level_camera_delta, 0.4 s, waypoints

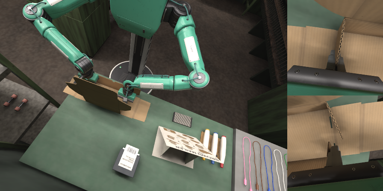R -232 800 446, -1 100 -1, -96 0 28, 0. L -5 846 331, -13 93 -34, -93 0 36, 2. Base. Camera 864, 14 89 43, 99 -15 0

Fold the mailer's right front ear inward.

R451491508493509489500 L501510502503501499498 B500499500
